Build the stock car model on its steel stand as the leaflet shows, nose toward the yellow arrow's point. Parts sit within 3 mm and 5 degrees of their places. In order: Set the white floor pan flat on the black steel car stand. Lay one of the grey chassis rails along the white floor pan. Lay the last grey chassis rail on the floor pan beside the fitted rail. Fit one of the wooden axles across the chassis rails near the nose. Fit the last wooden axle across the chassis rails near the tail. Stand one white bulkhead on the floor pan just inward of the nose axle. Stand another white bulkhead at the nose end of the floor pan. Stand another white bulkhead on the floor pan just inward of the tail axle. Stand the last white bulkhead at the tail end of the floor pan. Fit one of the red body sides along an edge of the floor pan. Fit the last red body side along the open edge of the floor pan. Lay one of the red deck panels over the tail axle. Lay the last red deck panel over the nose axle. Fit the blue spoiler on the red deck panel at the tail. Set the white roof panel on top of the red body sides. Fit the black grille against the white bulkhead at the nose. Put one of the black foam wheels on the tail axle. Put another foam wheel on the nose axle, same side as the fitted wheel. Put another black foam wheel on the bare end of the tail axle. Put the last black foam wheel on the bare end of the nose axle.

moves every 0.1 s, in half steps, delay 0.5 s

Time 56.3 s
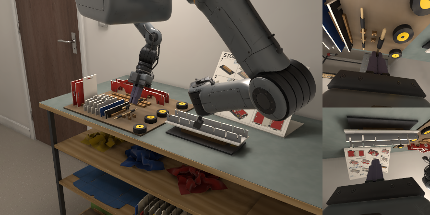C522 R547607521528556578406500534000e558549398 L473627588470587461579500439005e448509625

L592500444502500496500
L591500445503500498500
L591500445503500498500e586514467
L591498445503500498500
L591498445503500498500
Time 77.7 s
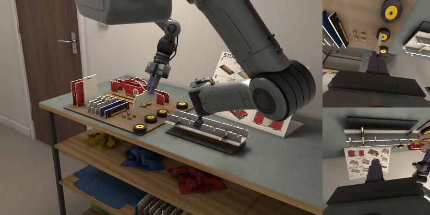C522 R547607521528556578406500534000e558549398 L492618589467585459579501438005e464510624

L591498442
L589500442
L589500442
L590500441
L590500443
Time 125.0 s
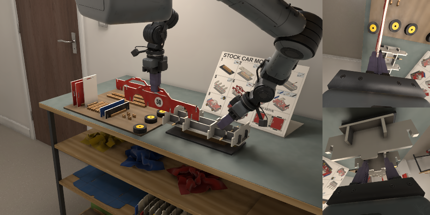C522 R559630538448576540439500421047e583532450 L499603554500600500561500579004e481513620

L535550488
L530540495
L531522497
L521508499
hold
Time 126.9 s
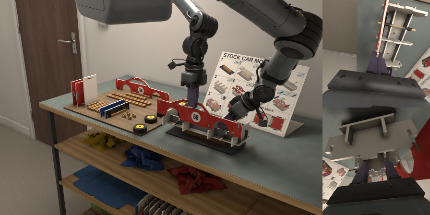C522 R559630538448576540439500421047e583532450 L530612539500600500561500579004e510511602

L500510500
L498510501
L498508501
L500508500
L500508500
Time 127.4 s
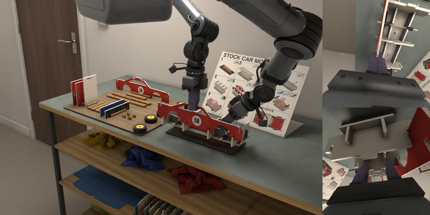C522 R559630538448576540439500421047e583532450 L530616539499600500560500580004e510513601

hold
hold
hold
L500506500
L499510498
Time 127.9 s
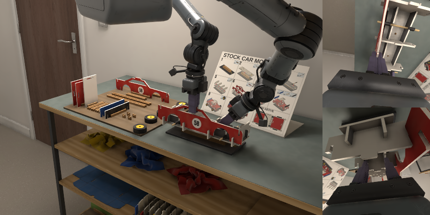C522 R559630538448576540439500421047e583532450 L530618539499600500561500580004e509514601

L497510499
L498508501
hold
L499502498499500503514
L499500498
L498500501500500500500
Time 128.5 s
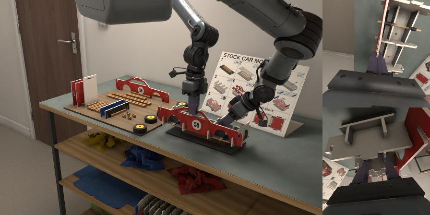C522 R559630538448576540439500421047e583532450 L530620539500600500560500580004e509516600

L498500501
hold
hold
hold
hold
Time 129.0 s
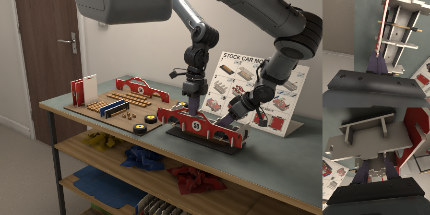C522 R559630538448576540439500421047e583532450 L530621539499600500560501580010e509516600

L498474504
L492450514e496464519
L477462550e467460545
L461488581e436472559
L454500595e414478566
L452502596e406476561
L453502598e404474554
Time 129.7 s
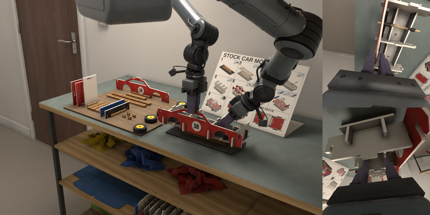C522 R559630538448576540439500421047e583532450 L530615540499600500560501580018e509512602

L452504596e401476546
L452504596e400476537
L452502596e399478528
L453502598e402476521
L455504597e400486514
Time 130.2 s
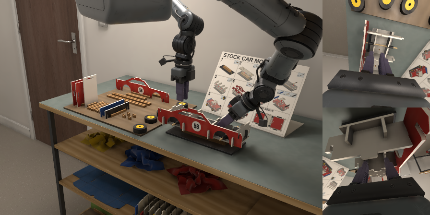C522 R559630538448576540439500421047e583532450 L518614566499600500560501580018e486505619

L454504595e400494506
L452504596502502499500e415490500
L453502598
L453502598500500500500
L453502598
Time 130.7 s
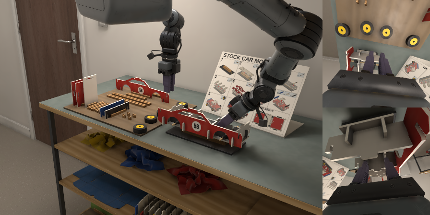C522 R559630538448576540439500421047e583532449 L506614593499600500561501580018e458499627

L455502597
L454502595
L454502595
L454502595
L453504598502500499500e492494498
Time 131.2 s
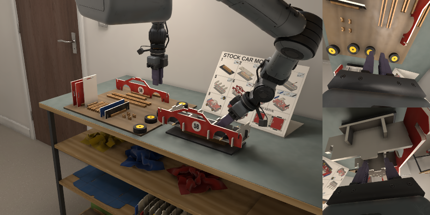C522 R559630538449576540439500421047e583532449 L493615621499600500561501579018e438496626

L453504598e503496501
L455502597
L454502593
L457506586
L471522559
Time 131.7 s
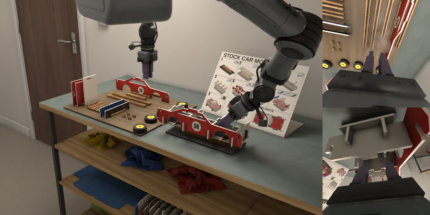C522 R559630538448576540439500421047e583532449 L481616648500600500561500579018e432495625

L487534527
L494524509
L498508504
hold
hold
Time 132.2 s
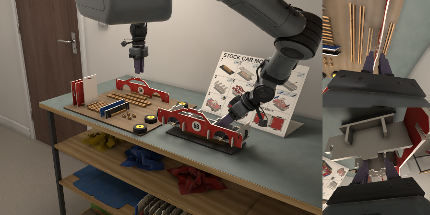C522 R559630538448576539439500421047e583532449 L470618672500600500561500579018e438498626

L499500498
hold
hold
hold
L500518500
L499536498498502501500
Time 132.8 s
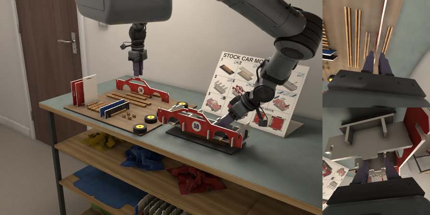C522 R559630538448576540439500421047e583532450 L470621673500600500561500579018e441500626

L498542497
L498536501
L500520500
L499506498
L498500501
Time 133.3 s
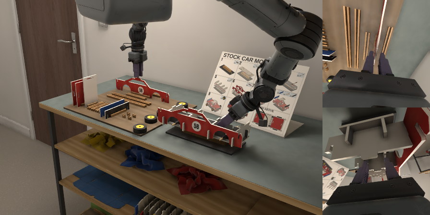C522 R559630538448576540439500421047e583532450 L470625673500600500562500579018e443502626

L498500501500500500482
hold
hold
hold
hold
